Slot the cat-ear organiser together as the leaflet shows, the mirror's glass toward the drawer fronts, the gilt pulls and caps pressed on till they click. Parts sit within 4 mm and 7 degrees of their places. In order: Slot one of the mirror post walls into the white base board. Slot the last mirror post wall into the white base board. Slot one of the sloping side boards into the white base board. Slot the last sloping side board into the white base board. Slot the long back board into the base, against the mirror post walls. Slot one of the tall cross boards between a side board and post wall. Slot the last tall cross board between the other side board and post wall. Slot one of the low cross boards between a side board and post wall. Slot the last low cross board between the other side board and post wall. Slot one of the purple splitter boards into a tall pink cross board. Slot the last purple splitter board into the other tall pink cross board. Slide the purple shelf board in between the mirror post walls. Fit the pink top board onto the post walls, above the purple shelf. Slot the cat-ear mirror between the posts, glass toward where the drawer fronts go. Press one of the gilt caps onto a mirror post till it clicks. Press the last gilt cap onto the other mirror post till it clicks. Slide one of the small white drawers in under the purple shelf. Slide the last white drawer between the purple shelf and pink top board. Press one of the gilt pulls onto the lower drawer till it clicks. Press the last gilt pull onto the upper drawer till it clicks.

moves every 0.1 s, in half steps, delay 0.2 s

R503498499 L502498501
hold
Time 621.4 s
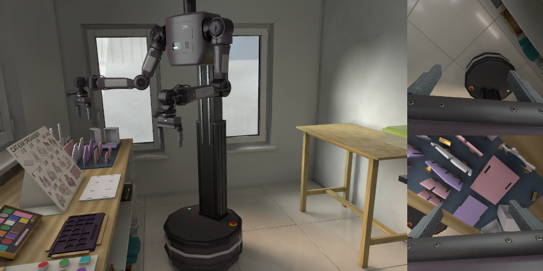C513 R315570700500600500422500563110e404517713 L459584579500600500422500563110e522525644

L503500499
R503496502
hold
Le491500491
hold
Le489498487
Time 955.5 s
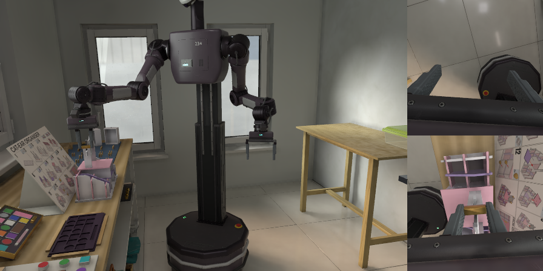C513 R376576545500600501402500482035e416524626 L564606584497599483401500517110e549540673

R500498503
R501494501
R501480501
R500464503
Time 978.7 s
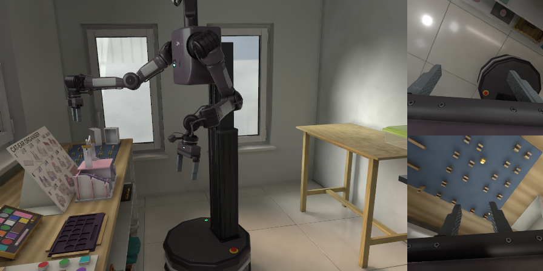C513 R320567666498600499565501424045e398514684 L472606535486599491449500586110e531540605

B513516458
B510513466
B507510474
B505507481
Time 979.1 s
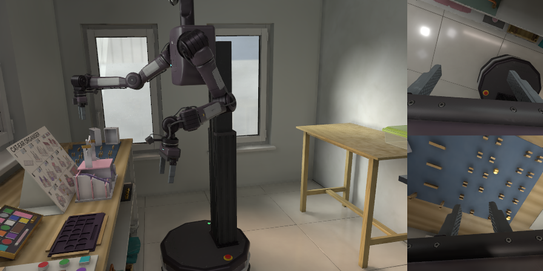C513 R321567679498600499556501417045e401514687 L457606531485599493460500592110e524540594

B503504489
hold
hold
hold
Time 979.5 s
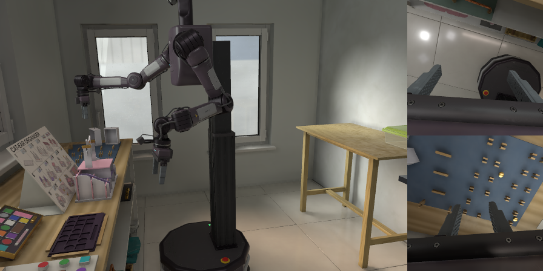C513 R322567685498600499552501414045e402514689 L450606530484599494464500593110e520540589

hold
hold
R507504517504516507509
R510508537508534512523
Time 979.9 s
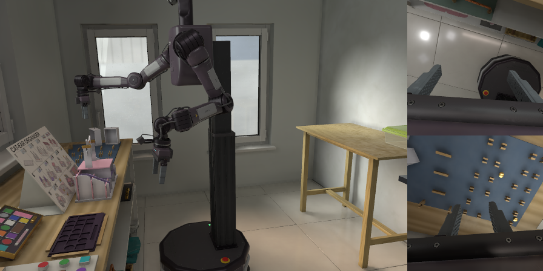C513 R322567685498600500552501414045e402514689 L450606530484599494464500593110e520540589

R514512550509546516500e546556516
R515514558510554520537e554558528
R516516562512556521500
R514514565512556521535
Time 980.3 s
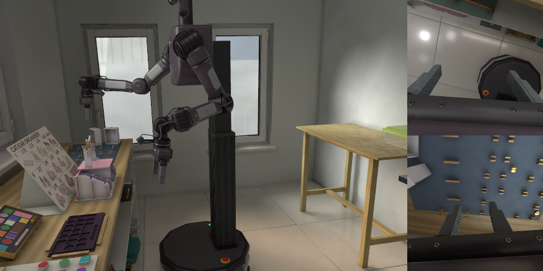C513 R324570695488599508521511403057e412526692 L450606530484599494464500593110e520539589

R514516565512558521500
R516516562512558521513
R518516562512556521500
R518514562512556521507
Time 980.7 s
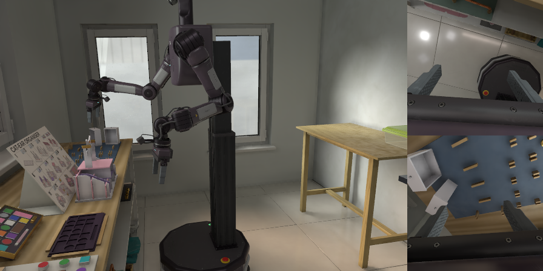C513 R327573709479595525475520405099e422532704 L450606530484599494464500593110e520540589

R518514562512556520500
R517514560512556520504
R519516559514558521500
R519514559514558521500
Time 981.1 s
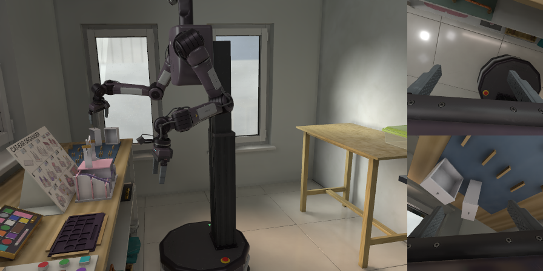C513 R330577723480588543435520427110e427531714 L450606530484599494464500593110e520540589

R520514557512556521500
R520514555512556521500
R522516554512556521500
R521514552512554520500
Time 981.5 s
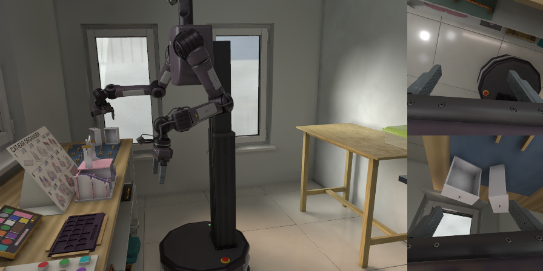C513 R334581736489581558407513465110e428528720 L450606530484599494464500593110e520540589

R518518547511548518500
R514524535510538514500
R510530520507522509500
R506532507501508504500
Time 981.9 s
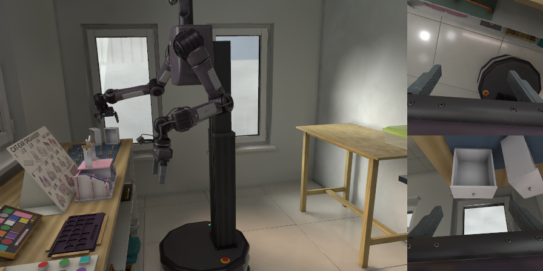C513 R337586746502575566400501501110e425526720 L450606530484599494464500593110e520540589

R504524499
R503514497500500500500
hold
R502500499
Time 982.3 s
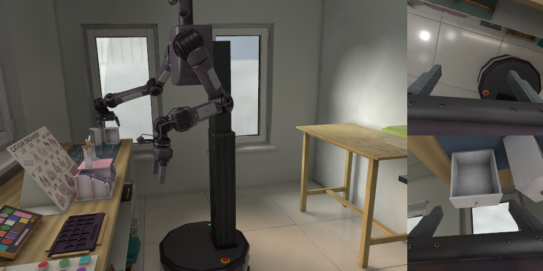C513 R338592747503574567400500505110e423526719 L450606530484599494464500593110e520540589

R502498499
hold
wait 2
R500508508500502500500
R499520519
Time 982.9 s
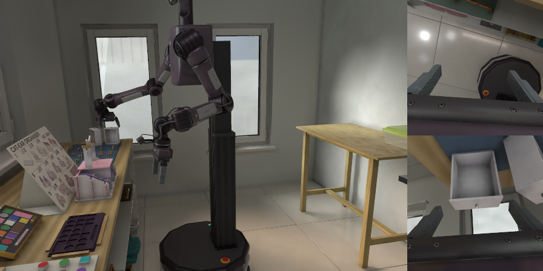C513 R338592747503574567400500505110e423526718 L450606530484599494464500593110e520540589

R500522521
R503520518
R503516518
R504516515
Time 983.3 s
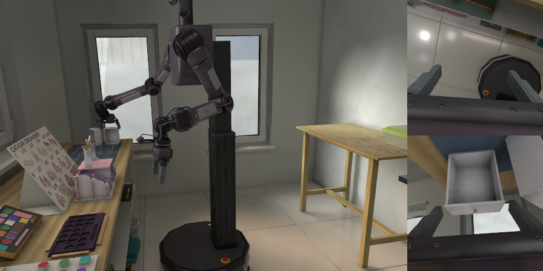C513 R337597751504574567400500506110e420525717 L450606530484599494464500593110e520540589

R505508509
hold
R502498499
R502498499500502500460
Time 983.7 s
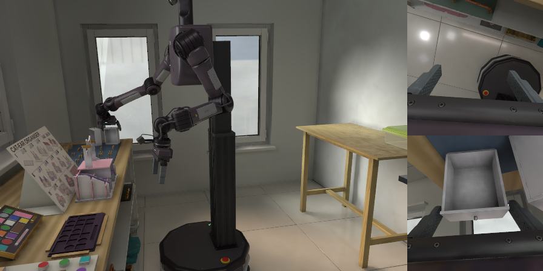C513 R338599754504574567400500506110e420524717 L450606530484599494464500593110e520540589

R502496499500502500460
R501496498500500500460
R504498499
R504498499500500500460
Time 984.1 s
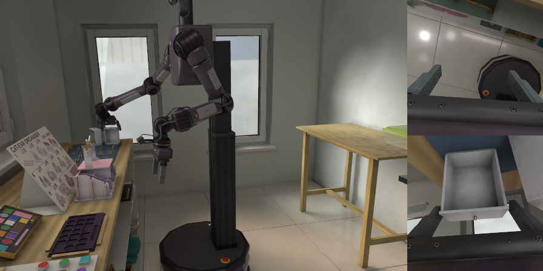C513 R337599754504574567400500506096e419524716 L450606530484599494464500593110e520540589

R504498499500500500490
R504494499500500500490
R502480499500500500490
R502464499
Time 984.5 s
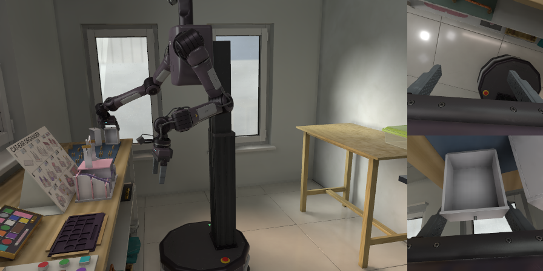C513 R338599754504575567400500506089e420524717 L450606530484599494464500593110e520540589

R504454499
R504452499
R502466499
hold
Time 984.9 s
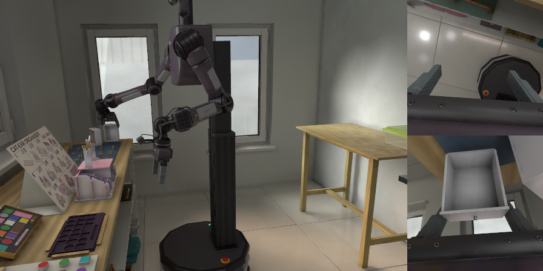C513 R338591754504575566400500506089e422524720 L450606530484599494464500593110e520540589

hold
hold
hold
hold
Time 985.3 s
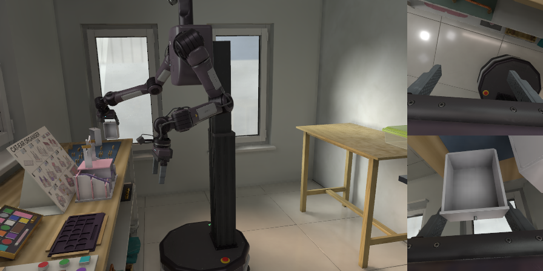C513 R338589754504575567400500506089e423524720 L450606530484599494464500593110e520540589

R504476499
R505456496
R513448482496506507500
R527456463491514513500
R542484442485522521500
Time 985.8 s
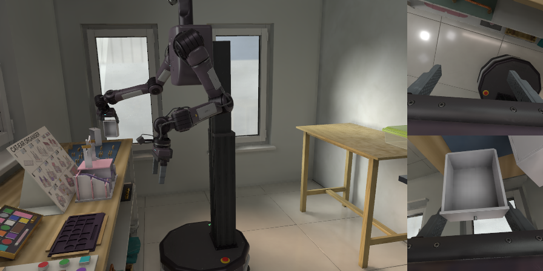C513 R338584753504575566400499507089e426525723 L450606530484599494464500593110e520540589

R554514426481528528500
R560528418480530531500
R560530418480532531500
R558530419480532531500
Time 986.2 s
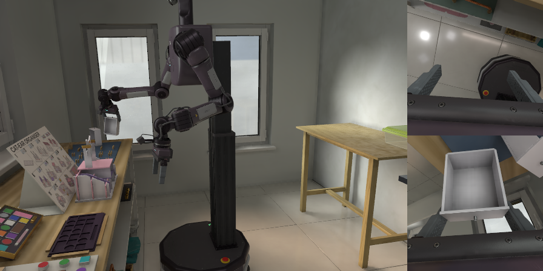C513 R347582740500583556405483525089e439535720 L450606530484599494464500593110e520540589

R558530419478530531500
R558530419478530533500
R558530419478532533500
R556528420478532531500
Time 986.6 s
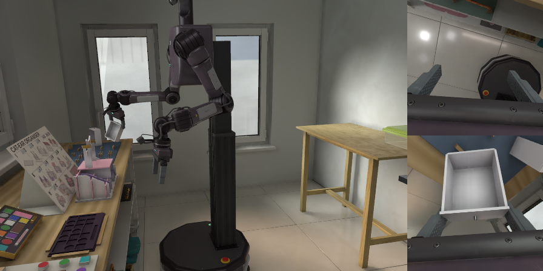C513 R360589722490590542420468550089e457541716 L450606530484599494464500593110e520540589

R556528420480530531500
R556528420480530531500e561496503
R556528420478530531500e555492505
R556526420478530533500e547488512
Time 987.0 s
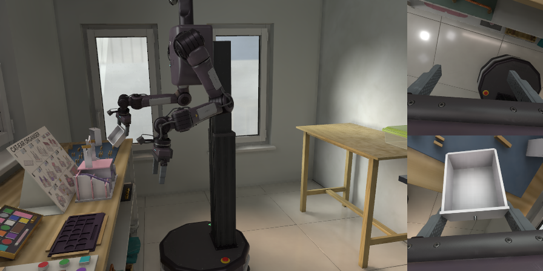C513 R372596704476592532444460573089e472542716 L450606530484599494464500593110e519540588

R555526422478530533500e533486520
R555526422478530531500e520490513
R555526422478530531500e517498495
R557524421480530533500e523508473
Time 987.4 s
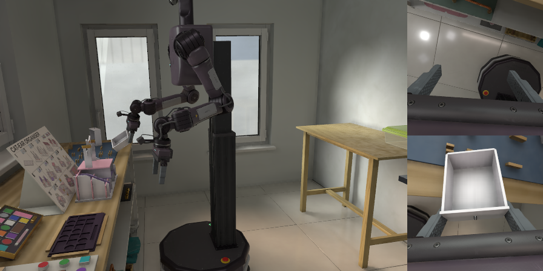C513 R384602687460589524473464589089e479539719 L450606530484599494464500593110e519540589

R557524423480530533500e533512455
R558524425480530533500
R556524426478530531500
R554522426478528531500
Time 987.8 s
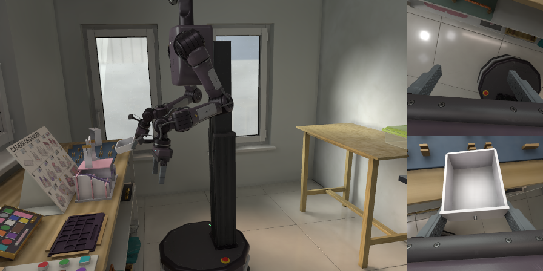C513 R396607670444580521503476597089e486541710 L450606530484599494464500593110e519540588

R549520432482526530500
R541516447486522523500
R529512463488516516500
R515506481
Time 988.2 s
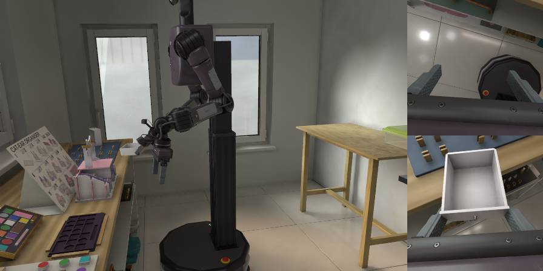C513 R407612654432570523527494596089e493542696 L451606530484599494464500593110e519540588

R505502496499502502500
hold
hold
hold
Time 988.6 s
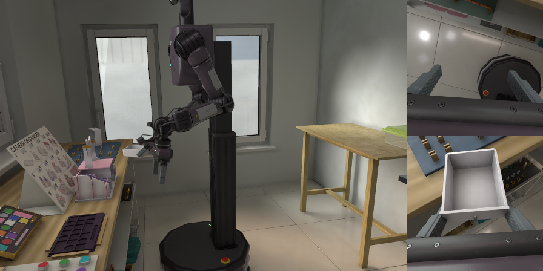C513 R410614650430567524532499595089e494542693 L451606530484599494464500593110e519540588

hold
R499500502
R497502505
hold
hold
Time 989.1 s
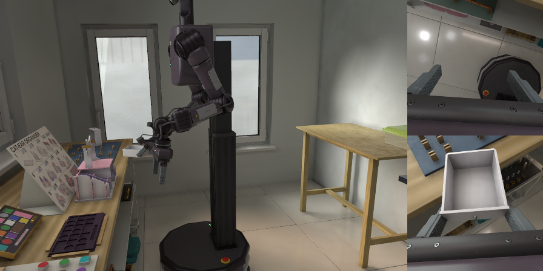C513 R410614651430567524532499595089e494542693 L451606530484599494464500593110e519540588

hold
B500503504
B499509515
B497518530
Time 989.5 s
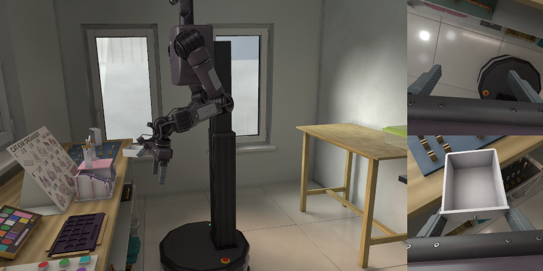C513 R410614650430567524532500595089e494542693 L451606530484599494464500593110e520540588

B496527544
B495534555
B493539563
R502498500 B492542569
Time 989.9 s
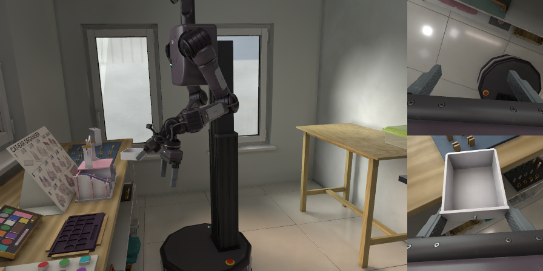C513 R412614630427567515520500598089e490542682 L468606515485599492453500588110e529540582

B492543572
B492542570
B493540566
B494535558
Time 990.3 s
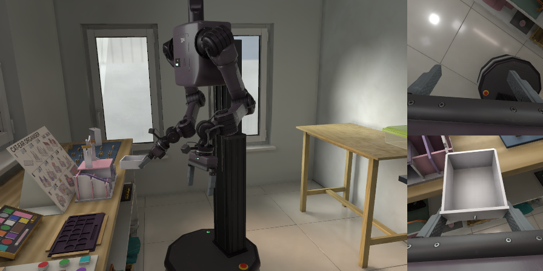C513 R422614595426567499498499600089e488542663 L502606495487599489435500576110e547540573

B495528547
B497520534
B499512520
hold
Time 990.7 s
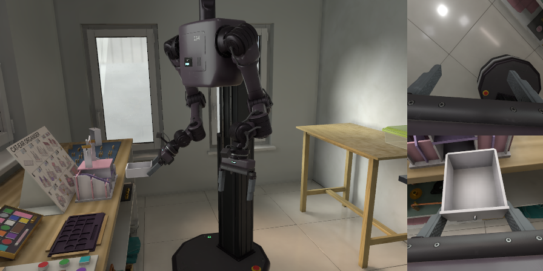C513 R433614574426567489485499599089e488542652 L525606486488599488425500566110e558540570

hold
hold
hold
hold
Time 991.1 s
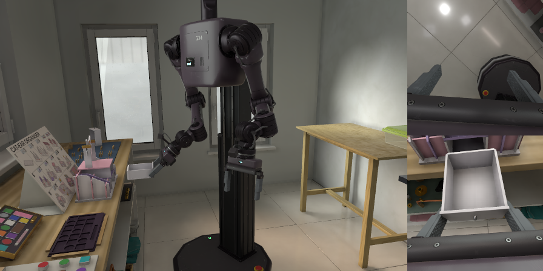C513 R434614572427567487482500598089e488542649 L528606485489599487424500565110e561540570

hold
hold
hold
R484508498
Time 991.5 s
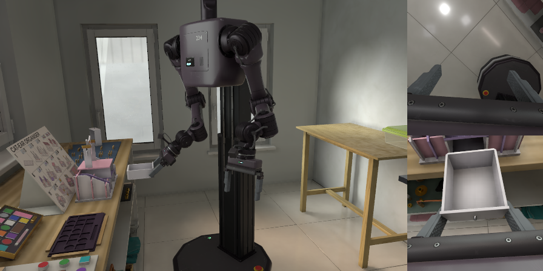C513 R435614571427567487482499598089e488542649 L529606485489599487424500565110e561540569

R469518493
R458524486
R455526483
R462520487
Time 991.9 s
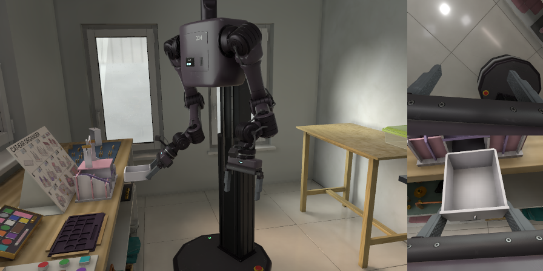C513 R430617570427567487482499598089e487543647 L529606485489599487424500565110e561540569

R475512494
R484508496
R488504497500498500500
hold
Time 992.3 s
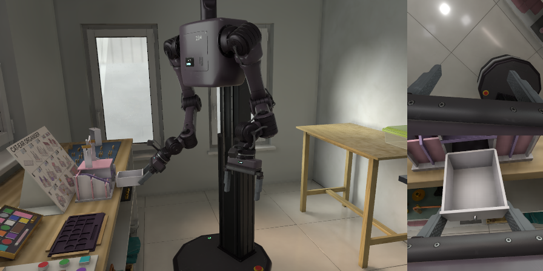C513 R422621567427567487482499598089e482545643 L529606485489599487424500565110e561540569

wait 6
R502498502
hold
hold
hold
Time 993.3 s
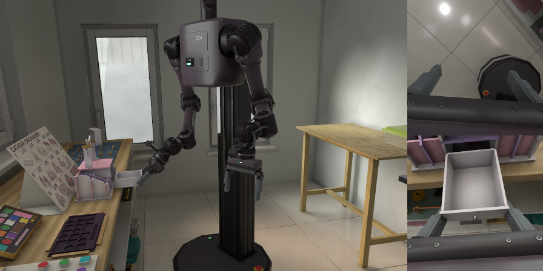C513 R422621567427567487482499598089e482545643 L529606485489599487424500565110e561540569

R498498502
R496496501
R494496501
R494498501
R494500501
R494500501
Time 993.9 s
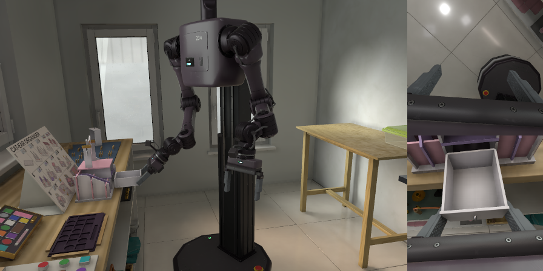C513 R421621566427567487482499598089e481546643 L529606485489599487424500565110e561540569

R496498501
R498498502
R498498502
R496498501
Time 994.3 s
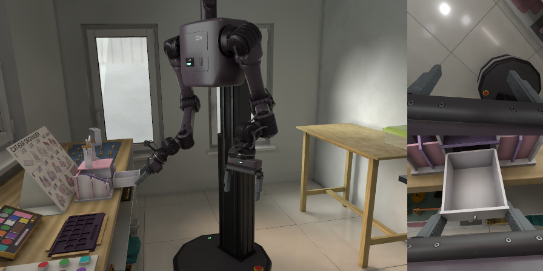C513 R419621566427567487482499598089e481546643 L529606485489599487424500565110e561540569

R496498499
R496500499
R494500501
R494498501
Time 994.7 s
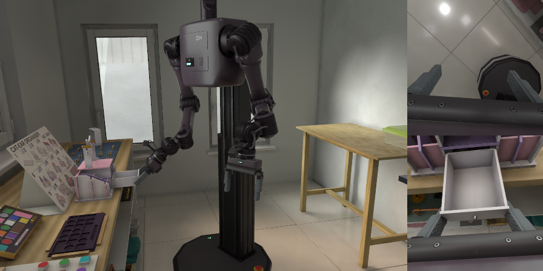C513 R418621566427567487482499598089e481546643 L529606485489599487424500565110e561540569

R496498501
R496500501
hold
hold
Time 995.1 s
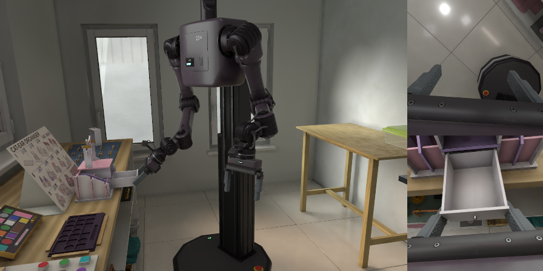C513 R417621566427567487482499598089e480546643 L529606485489599487424500565110e561540569

hold
R492498500
R480498497
R476498497
R478498497
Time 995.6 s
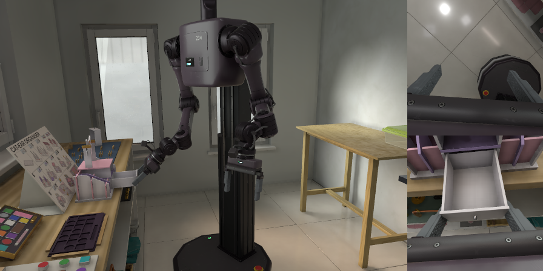C513 R415621565427567487482499598089e479546642 L529606485489599487424500565110e561540569

R478498497
R478500497
R478500499
R478500499
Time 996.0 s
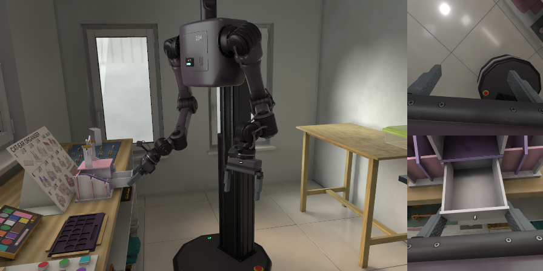C513 R410621564427567487482499598089e477547641 L529606485489599487424500565110e561540569

R478500497
R478500497e482502496
R480500499
R478498499
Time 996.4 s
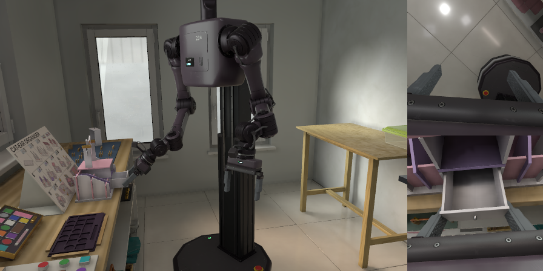C513 R405621563427567487482499598089e474547640 L529606485489599487424500565110e561540569

R478498497
R480500497
R486500499
R492500500
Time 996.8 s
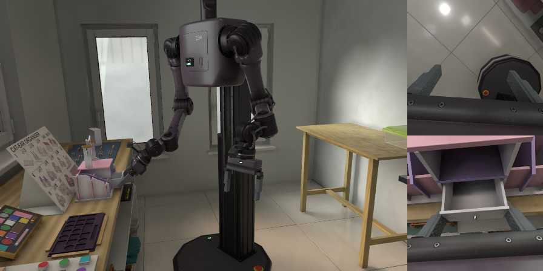C513 R400621563427567487482499598089e471548639 L529606485489599487424500565110e561540569

R494498501
R496498501
hold
hold
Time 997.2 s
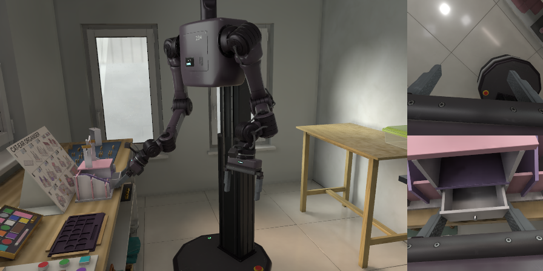C513 R398621562427567487481499598089e470548639 L529606485489599487424500565110e561540569

hold
R502500502500500500521
hold
hold
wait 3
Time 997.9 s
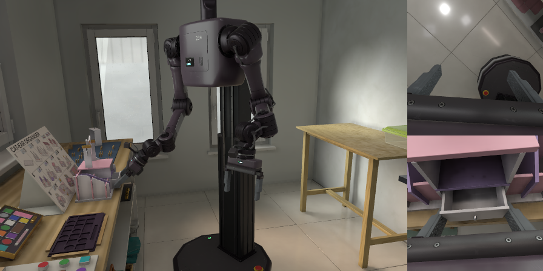C513 R398621562427567487482499598097e470548639 L529606485489599487424500565110e561540569

hold
R500498500
R508496502
R521496505
R529494507
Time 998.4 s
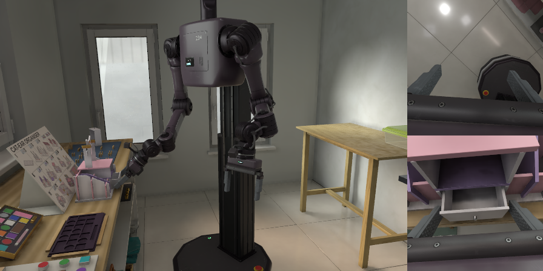C513 R398621562427567487482499598110e471548639 L529606485489599487424500565110e561540569

R531492507
R523494505
R511498505
hold
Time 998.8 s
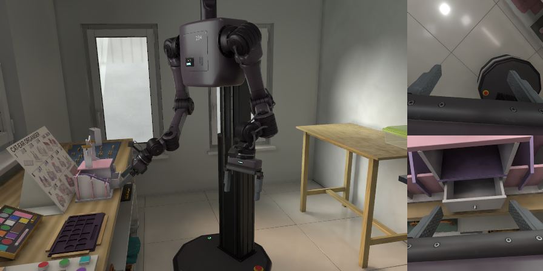C513 R404620563427567487481499598110e474547641 L529606485489599487424500565110e561540569

R500500502
R500500502500500500460
R500498502500500500460
R500498502500500500460
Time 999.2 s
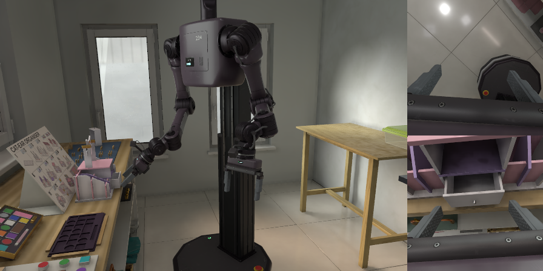C513 R405620563427567487481499598110e474547641 L528606485489599487424500565110e561540569

hold
R502500500500500500465
hold
hold
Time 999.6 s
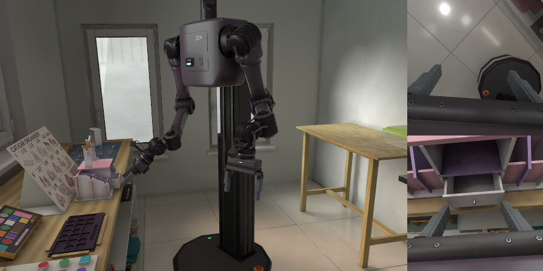C513 R405620563427567487482499598070e474547640 L529606485489599487424500565110e561540569

R500498502
hold
hold
R498500502
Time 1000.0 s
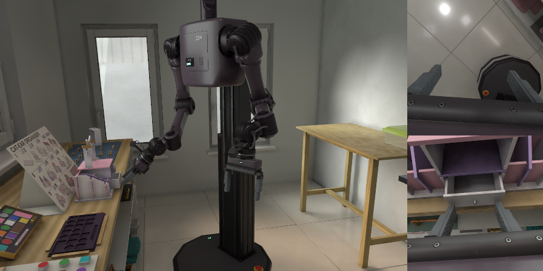C513 R405620563427567487481499598064e474547640 L529606485489599487424500565110e561540569

R492500500
R488498499
R486498499
R486500499
R485500501
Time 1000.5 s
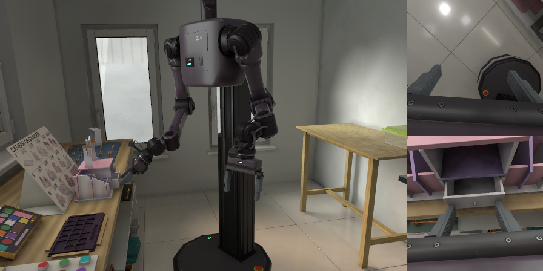C513 R402620563427567487481499598064e473547640 L529606485489599487424500565110e561540569

R485498501
R486498499
R488500499
R488498499
